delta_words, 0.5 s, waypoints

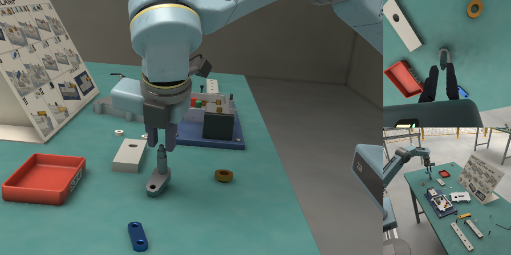R -19 227 613, 5 93 35, 95 7 -32, 17. Base. Camera 317, 3 31 95, 100 -8 0

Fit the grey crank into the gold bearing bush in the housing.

R left 1 down 14 away 6 tipaway 0 B500500500
